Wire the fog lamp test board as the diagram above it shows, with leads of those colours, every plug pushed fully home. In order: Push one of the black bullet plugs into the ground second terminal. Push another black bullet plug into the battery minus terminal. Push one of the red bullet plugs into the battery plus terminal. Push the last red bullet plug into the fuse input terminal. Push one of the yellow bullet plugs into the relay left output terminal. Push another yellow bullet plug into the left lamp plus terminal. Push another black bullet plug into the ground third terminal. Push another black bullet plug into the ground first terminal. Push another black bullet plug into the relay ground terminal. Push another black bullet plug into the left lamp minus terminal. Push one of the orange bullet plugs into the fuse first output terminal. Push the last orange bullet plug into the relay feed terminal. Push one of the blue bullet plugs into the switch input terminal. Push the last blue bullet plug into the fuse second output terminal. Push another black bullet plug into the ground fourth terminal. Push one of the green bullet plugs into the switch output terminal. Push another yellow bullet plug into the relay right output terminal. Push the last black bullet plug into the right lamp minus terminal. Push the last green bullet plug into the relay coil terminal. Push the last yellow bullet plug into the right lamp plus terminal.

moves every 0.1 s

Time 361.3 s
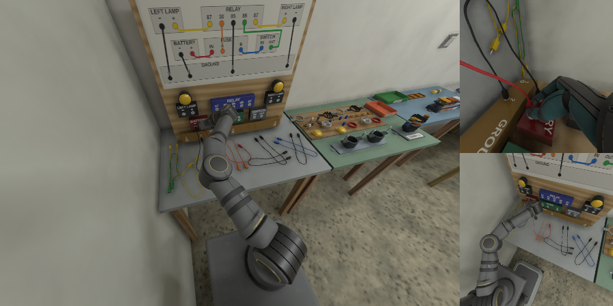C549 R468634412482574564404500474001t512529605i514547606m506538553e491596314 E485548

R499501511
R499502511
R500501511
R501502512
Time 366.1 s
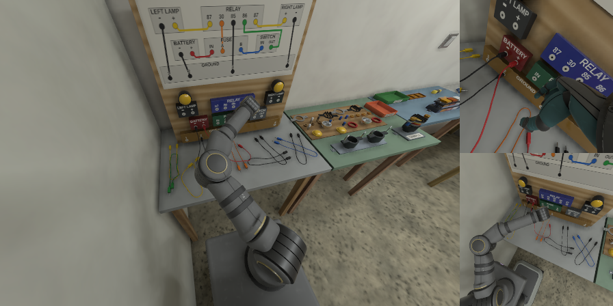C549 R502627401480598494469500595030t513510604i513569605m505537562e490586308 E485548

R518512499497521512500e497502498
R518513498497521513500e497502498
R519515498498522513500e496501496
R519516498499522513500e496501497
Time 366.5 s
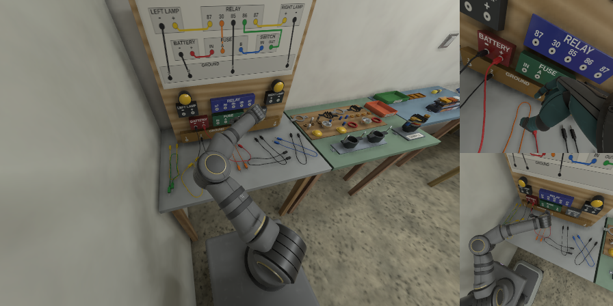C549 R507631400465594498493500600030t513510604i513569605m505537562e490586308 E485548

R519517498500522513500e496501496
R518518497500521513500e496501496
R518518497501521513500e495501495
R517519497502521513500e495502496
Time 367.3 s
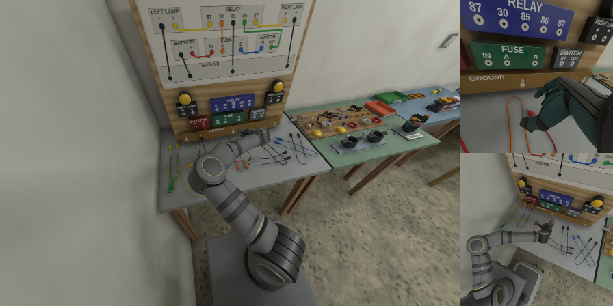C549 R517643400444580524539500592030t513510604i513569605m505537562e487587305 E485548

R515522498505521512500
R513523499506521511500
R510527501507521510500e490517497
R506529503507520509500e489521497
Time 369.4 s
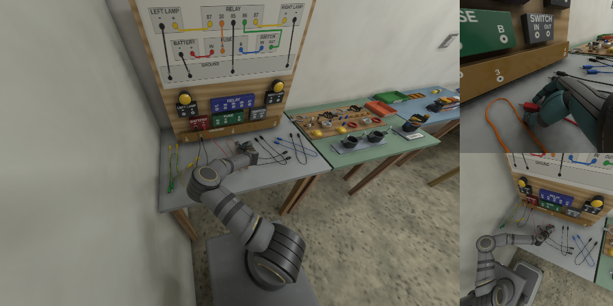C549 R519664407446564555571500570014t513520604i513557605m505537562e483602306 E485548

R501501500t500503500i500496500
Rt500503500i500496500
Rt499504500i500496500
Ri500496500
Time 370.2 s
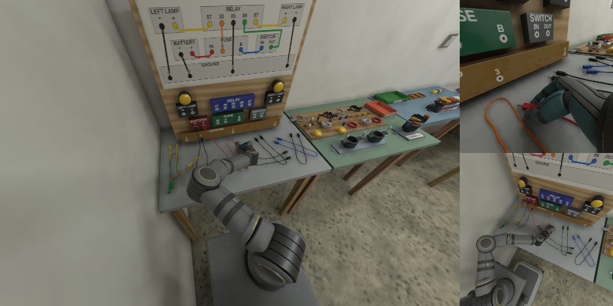C549 R519664407446564555571500570004t513526605i513549606m505537562e483602306 E485548

Rt499501500i500498500
Rt500505498i501495498m500500499
R501497501t500510497i502491496m500500497
R501492501t500507498i501494498
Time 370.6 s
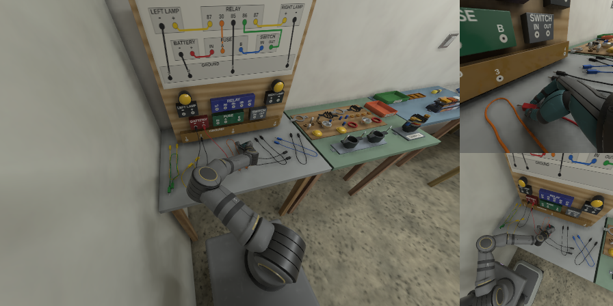C549 R519664407446564555571500570002t513527604i514547605m505537561e483602306 E485548

R500482501500501500500t500505499i501496499m500500497
R499471500499502500500m500500497
R492460498499505500500
R482452496499510500500i500495498m500500498
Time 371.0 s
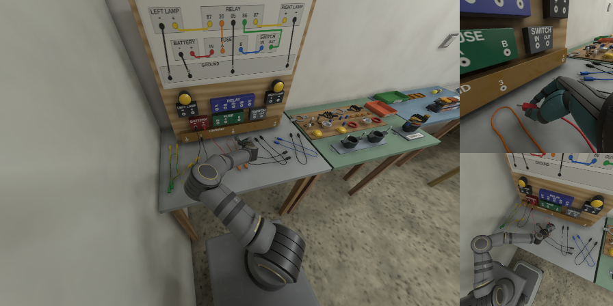C549 R518654407448565556574500568003t513527604i514548606m505537557e483595304 E485548

R470449494499515500500
R459451492499520500500
R452454492499523499500
R447456494499525499500t501506498m500500499
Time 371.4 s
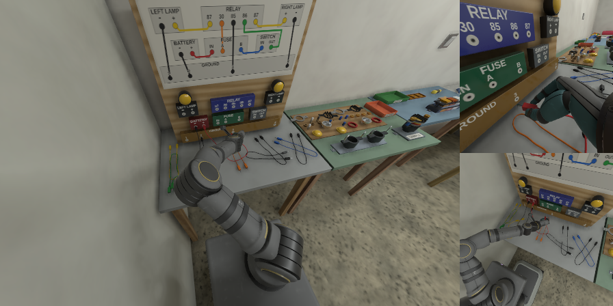C549 R506640405461566565586501551003t513527604i513548605m505537556e484577293 E485548

R448462500499524498500t501507498i501494498m500500498e527463494
R452470509499522499500t501508497i501492497
R462485516498517499500t501506498i501493498m500501498
R474500522498511500500t501504499i501495498
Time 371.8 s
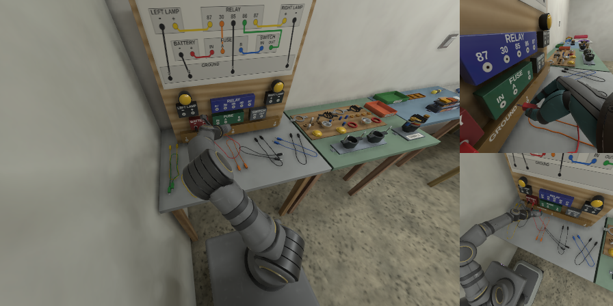C549 R491631408478567571595500530003t513527604i513548605m505538554e491570294 E485548

R486508523499506500500t501505499m500500501e503519526
R493510520
R498507514t501505499
R499504508500501500500
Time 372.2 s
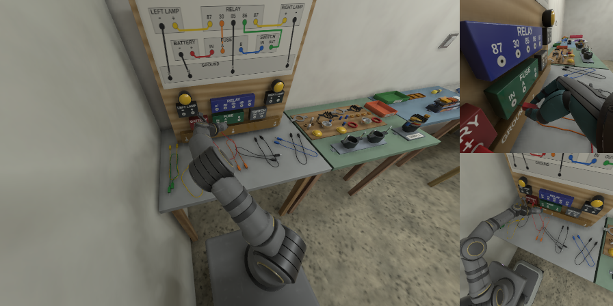C549 R489634414480567572596500526003t513527604i514548605m505537555e492575301 E485548

hold
hold
R501500500
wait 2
R502499502
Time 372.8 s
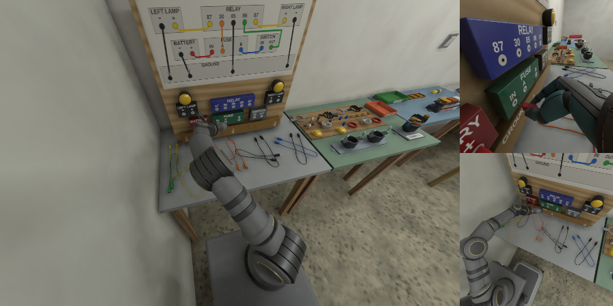C549 R488634414481567572597500526003t513527604i514548605m505537555e492576302 E485548

R502498503
R502498505
R500499506
R499500507
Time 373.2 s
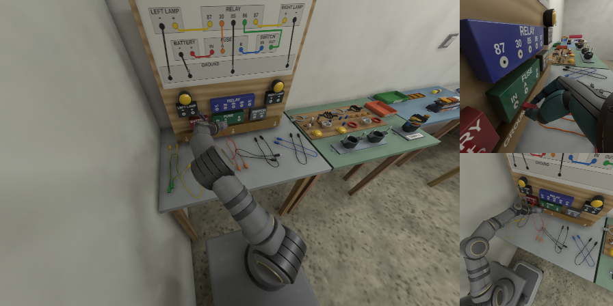C549 R489634416481567572597500526003t513527604i514548605m505537555e492576303 E485548

R498500507
hold
hold
Rt501506499
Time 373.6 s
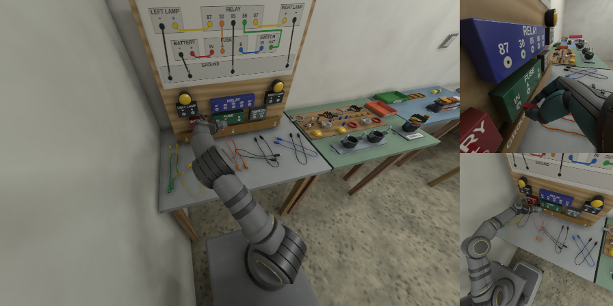C549 R488634417481567572597500526003t513527604i514548605m505537555e492577304 E485548

R500500502t502507498i501494498
Rt502508498i501493498m500500499
Rt502509497i501492497m500500498
Rt502510497i501490497
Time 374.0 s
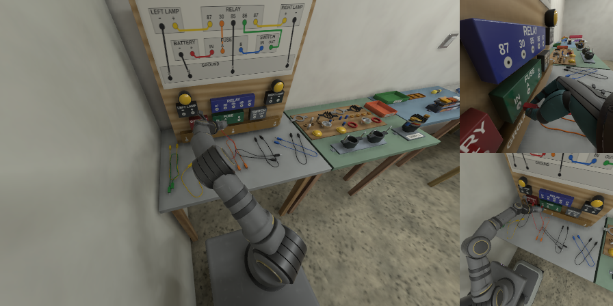C549 R488634417481567572597500526002t513528604i513548605m505537554e492578304 E485548

R499501503t503517494i503483493
R497502505t504526488i505474486
R496503508
R495503510t505527487i506473485
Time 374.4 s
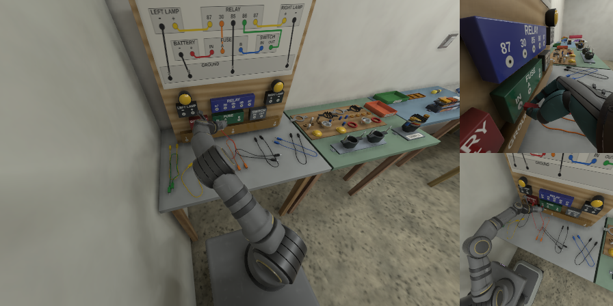C549 R488634418481567572597500525000t513529604i514547605m506537553e492578305 E485548

R494502511
R494501509t505526488m500501499
R493502509e505506509
R492502510e506505509
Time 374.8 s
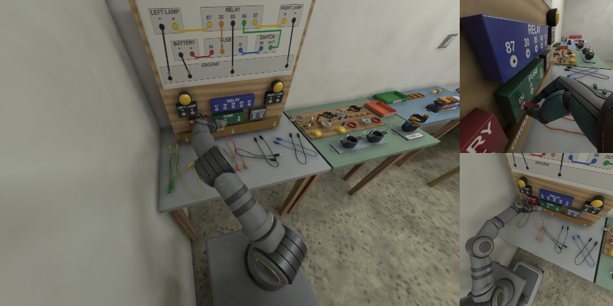C549 R487634420482567572597500525000t512530603i513548605m506538553e493580308 E485548

R491502510t505526488e506506509
R491502511
R491503510
hold
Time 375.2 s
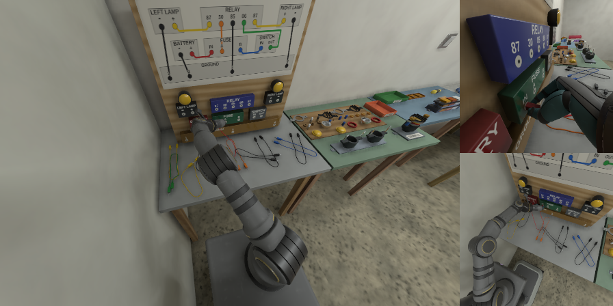C549 R486634421482567572597500524000t510531603i513549605m506538553e494581310 E485548

hold
hold
R496503504t504519492i504477490
R499502502t501506498i501492497
R500502501t500499500i500500499
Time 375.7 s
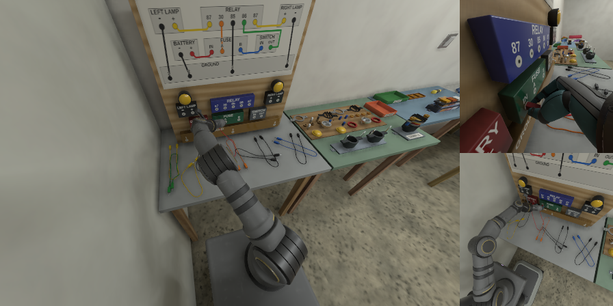C549 R486634421482567572597500525000t510531603i513550606m506538553e494581309 E485548

R501502500t500498500i500501500
R502501500t501498500
R502500498t501497500i500501500
R503497495500499500500t501494500i500505499m500500501
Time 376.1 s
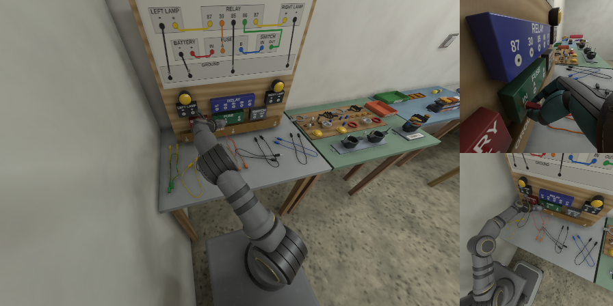C549 R486634420481567572597500526005t510528603i513553606m506538553e495580308 E485548

R504494489499498500500t501489501i499511499m500497503
R506488481497496500500t502491501i500509500m500499503
R508484473496494499500i500505500m500499506
R506481469493490498500m500500505
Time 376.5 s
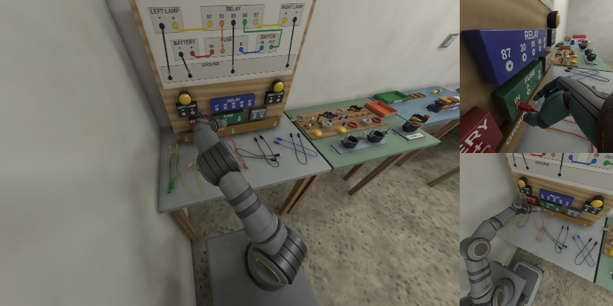C549 R488631414478569569595500530018t512518604i513562605m506536558e496573304 E485548

R502482468490486496500m500500505
R497484471487483494500t501499500m500500503
R493486475486481493500m500500502
R491488480487480493500
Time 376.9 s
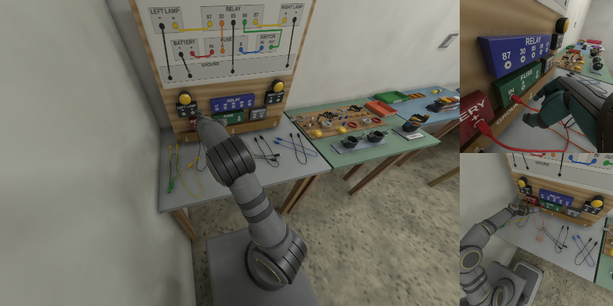C549 R487626405471579555588500547019t513518604i513562605m506536562e502563297 E485548

R490489483487480492500
R488491485488479492500
R488492485488479491500
R487493486488479490500
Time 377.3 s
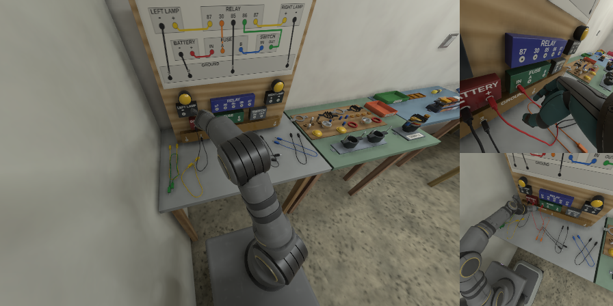C549 R483624399469588537576500566019t513518604i513562605m506536562e509558295 E485548

R487493487489479489500
R486494488490480489500
R486494488490480489500
R485495488491480488500
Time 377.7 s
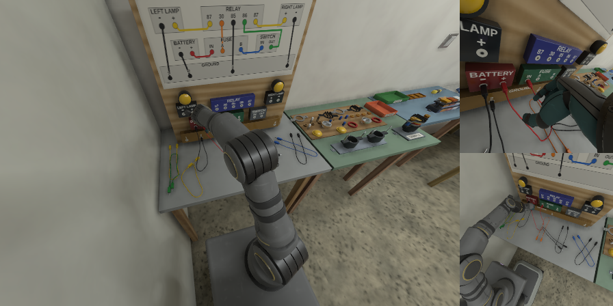C549 R478622394474594520559500581019t513518604i513562605m506536562e512557295 E485548

R485495488492479487500e499500501
R484496488493479487500
R484497488493479487500
R483498488494479487500
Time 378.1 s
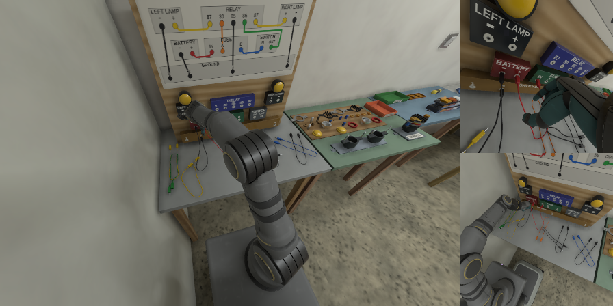C549 R473621390485599507539499592019t513518604i513562605m506536562e512557295 E485548

R483499488495480486500
R482500488496480486500
R482501488496480485500
R482501488497480485500
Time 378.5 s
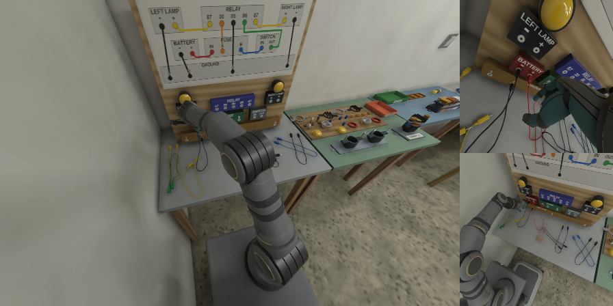C549 R468621386500600501518499598019t513518604i513562605m506536562e511558296 E485548

R481502488498479485500
R481503488499479485500
R481504487500479485500
R481504488501480485500
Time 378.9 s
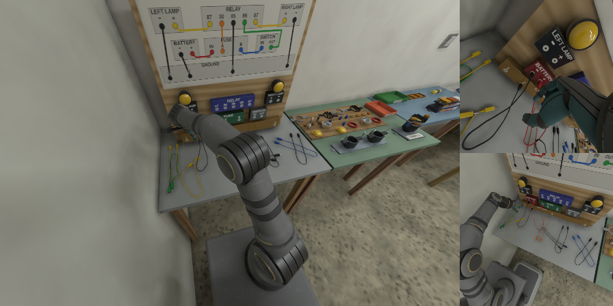C549 R462622382516599501495499600019t513518604i513562605m506536562e508559296 E485548

R480505487502480486500
R480506488502480486500
R480507487503480486500
R481509488504480486500
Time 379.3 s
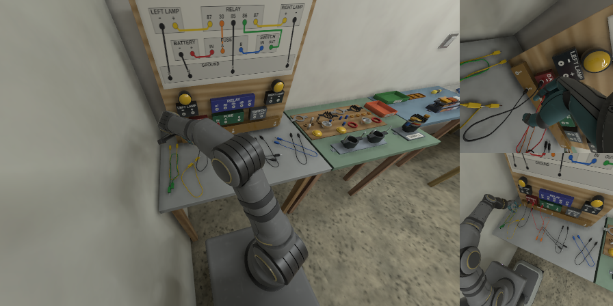C549 R456624378531595509473500596019t513518604i513562605m506536562e506560296 E485548

R480510487505479486500
R482512487506479486500e489501492
R482514487506479486500
R484517488507480487500
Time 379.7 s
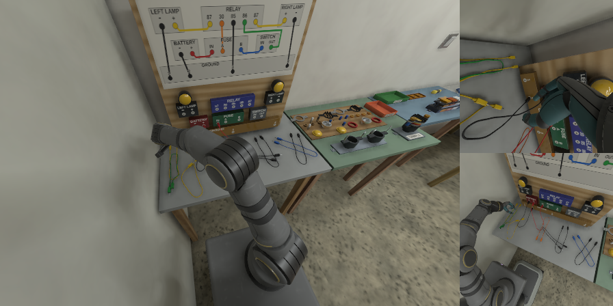C549 R451628375542588523452500587019t513518604i513562605m506536562e503560293 E485548

R486521489508480488500
R488528489509480488500
R492536491509480489500
R497546494509481490500
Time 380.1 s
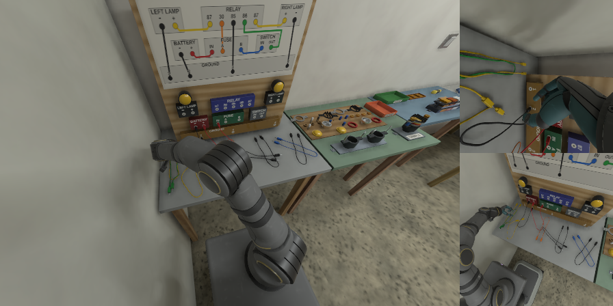C549 R447637372546579541434499575019t513518604i513562605m506536562e500561291 E485548

R503554499509482491500
R509553505507486493500
R513545510504491496500
R514532512
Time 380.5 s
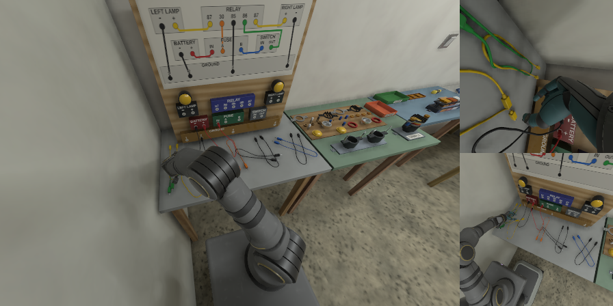C549 R449651373545572553424500565019t513518604i513562605m506536562e494566292 E485548

R512522511e492510504
R509512507
hold
hold
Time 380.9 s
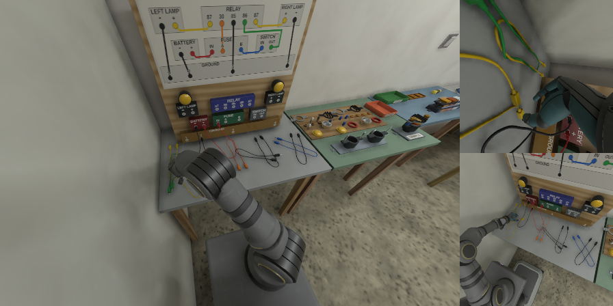C549 R452657376544572553423500564019t513518604i513562605m506536562e492568293 E485548

R501500501500500500500
hold
hold
R507501508500496500500t500504500i500496500
R513504514500492500500
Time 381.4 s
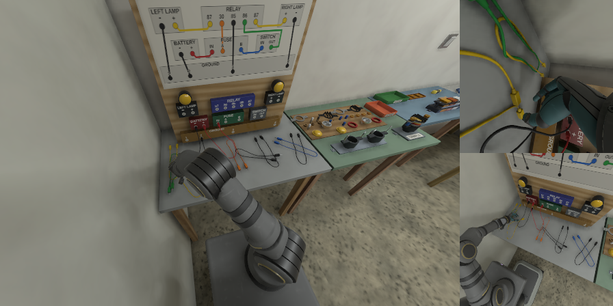C549 R452657377543572554422500562016t513519604i513560605m506536562e492568293 E485548

R517510518500490499500i500496500
R516515516500490499500t500503500i500496500
R511518510t500503500i500496500
R507516505i500496500
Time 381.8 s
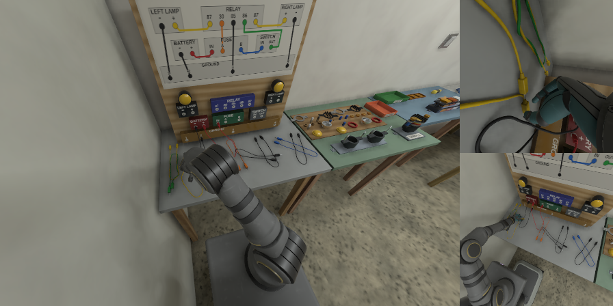C549 R457661382539571558416500555010t513523604i513555605m506536562e494569297 E485548

Rt500503500i500496500
R501505501t499503500i500496500
Rt499503500i500495500
Rt500503500i501495500
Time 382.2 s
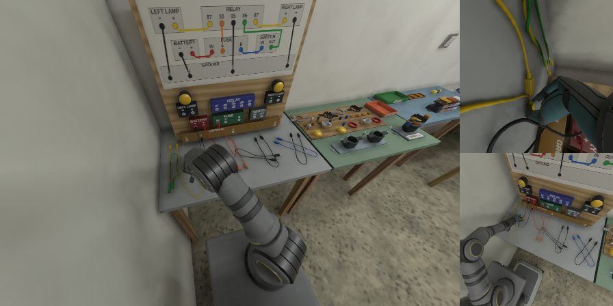C549 R457663382538571559416500554004t512526604i513550605m506536562e494571298 E485548

Rt500503500i500495500
Rt500504500i500499500
Ri501495499
Rt501508498i502490497m500500498
Rm500500497
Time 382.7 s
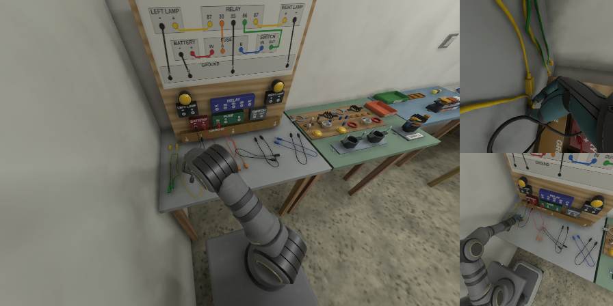C549 R457663382538571559416500554002t513528605i514548606m506536561e493571298 E485548

R501500500t501506498i501492498
R501497500m500500497
R502492500500500501500
R501483500m500500498
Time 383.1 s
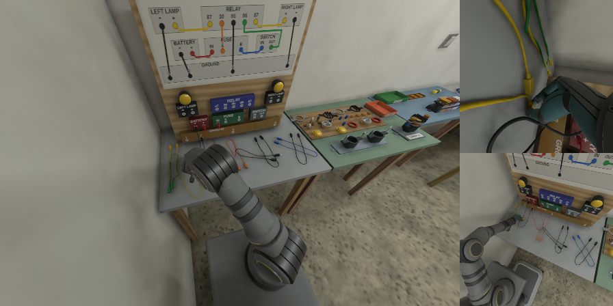C549 R457663382538571559416500554002t513527604i513548606m506536558e494570298 E485548

R501474499
R493466495500499500500
R483461488500498500500m500501499
R479457485500495500500
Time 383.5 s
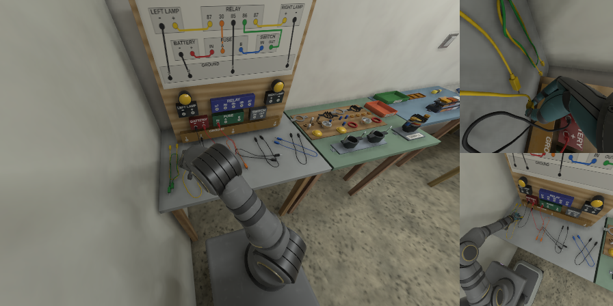C549 R455654381537572559416500554002t513527604i513547606m506537557e495566293 E485548

R485452487500490500500
R501449498499484501500
R521450510499480501500
R534455519499479501500t500508498i501492497
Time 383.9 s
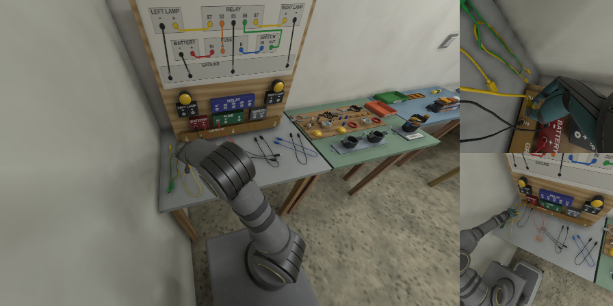C549 R453638379528572563409499541003t513527604i513547606m506537556e503558289 E485548

R540463521499481500500t500507498i501493497
R540468521499483500500t501508498i502492497m500500499
R541467523499483500500t501510498i501491497m500500498
R546463527500481500500t501508498i501492498e557499514
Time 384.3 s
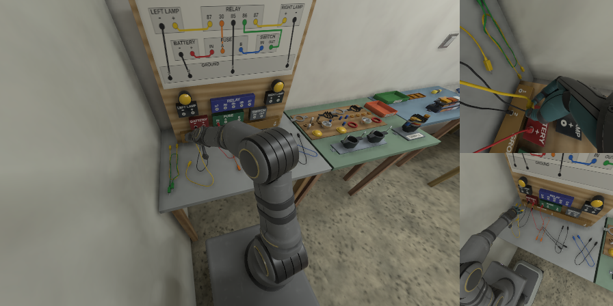C549 R464628385515573567402500522002t512527605i514547606m506537555e522553294 E485548

R550459530500479500500t501509497i501491497e550502511
R552458531500478501500t501510497i502489496m500500499e541505511
R551460533500478501500t501512496i502488495e532509515
R549464535499478501500t501513496i502487495m500500499
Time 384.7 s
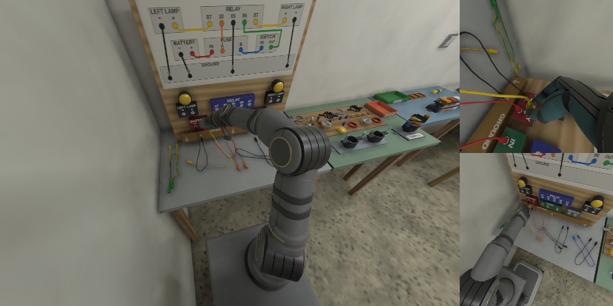C549 R479615394499573568400500499002t512527604i513547606m506537554e536555297 E485548

R542473537499480501500t502514496
R531484539499483500500
R519496537499487500500
R506505533500491500500
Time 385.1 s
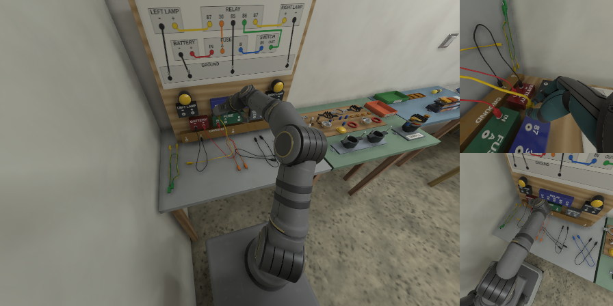C549 R489608406485574566402499479002t513528605i513547606m506537553e540563308 E485548

R500509526
R497509520
R497506513500499500500
Rt501509497i502490496
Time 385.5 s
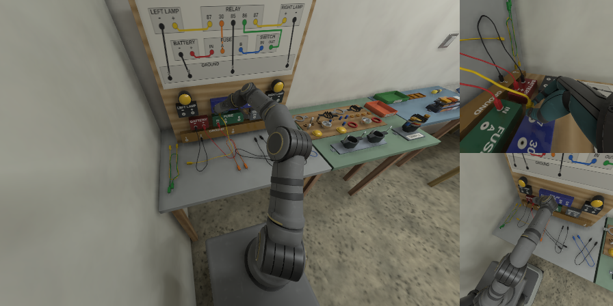C549 R489611413482574565403499474002t513528605i513547606m506537553e539571316 E485548

Rt501506498i501493498
Rm500500501
hold
Rm500500502
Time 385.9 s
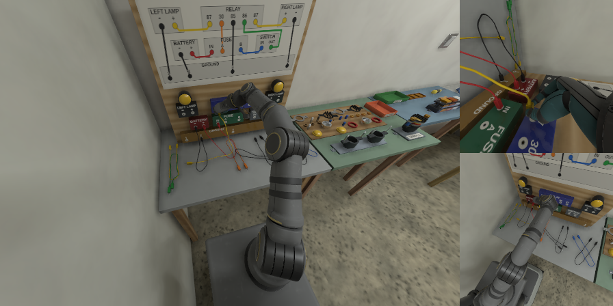C549 R489612414482574565403499474002t513527604i513548606m506537554e539572317 E485548

hold
hold
R501499500
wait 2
R500499500
R498499501
R496499502
R495499504
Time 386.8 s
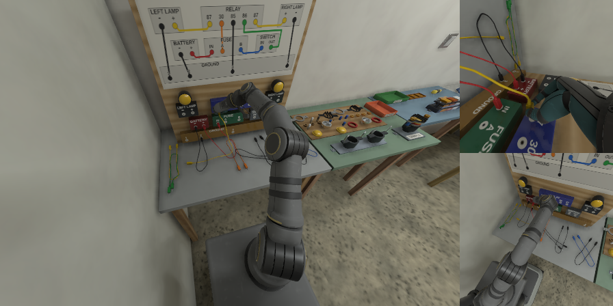C549 R488611414482574565403499474002t513527604i513548606m506537555e538572317 E485548

R496499505
R497499506
R499499507
R500499506
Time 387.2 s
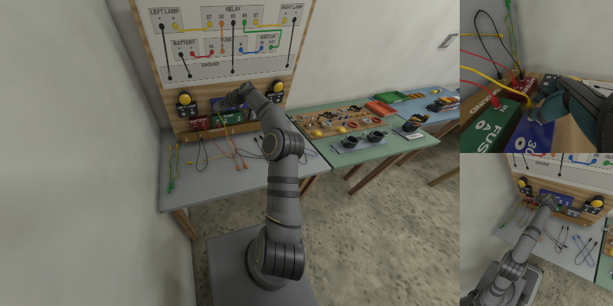C549 R487611416482574565403499474002t513527604i513548606m506537555e537574318 E485548

R500499504
Rt500508498i501492497
R500500500t500509498i502490497m500500499
Rt500510497i502490496
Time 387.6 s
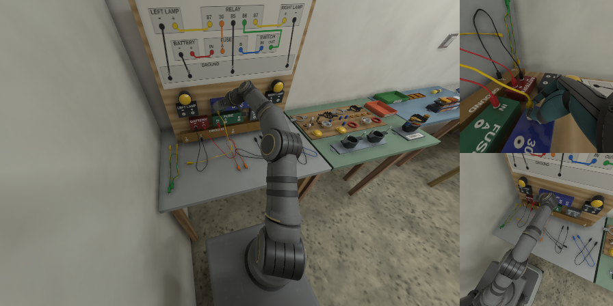C549 R487611417482574565403499474002t513527605i513547606m506537555e536575319 E485548

Rm500500498
hold
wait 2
R500501504t500508498i501492498
R500502508t500512497i502489496
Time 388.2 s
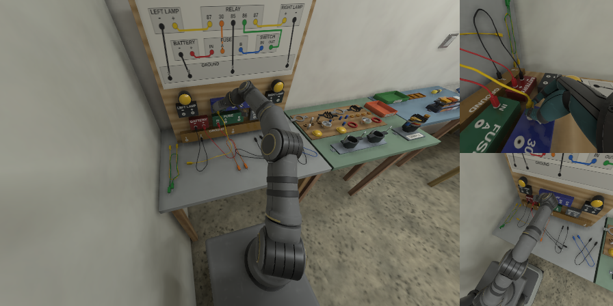C549 R487611417482574565403499474002t513528605i514548606m506537553e536575319 E485548

R500502511t500516495i502484494
R499502512t501518493i503481491
R500502511t501521492i504478490
R501501511t501524490i505476488
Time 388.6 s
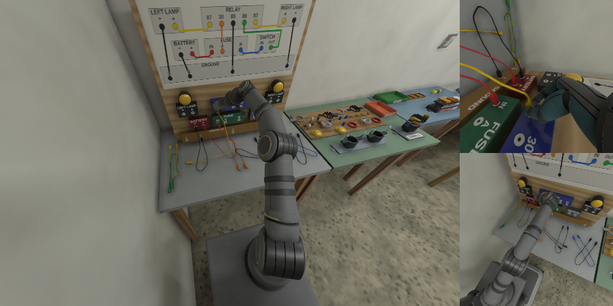C549 R486611419482574564404499474001t515528605i513547606m506537553e535578322 E485548

R502502512t500526488i505474486
R503502513t500529486i506472484
R503503513t501528486
R503504513
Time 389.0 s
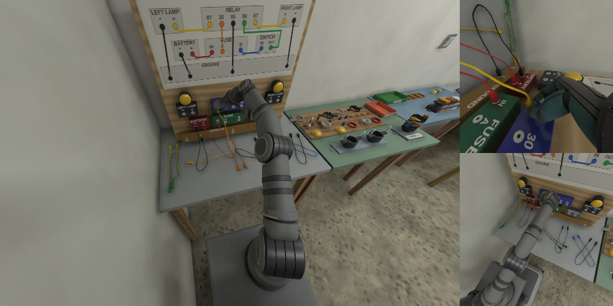C549 R487611421481574564404499473000t516530604i514548606m506537553e533582324 E485548

hold
hold
R503503509
hold
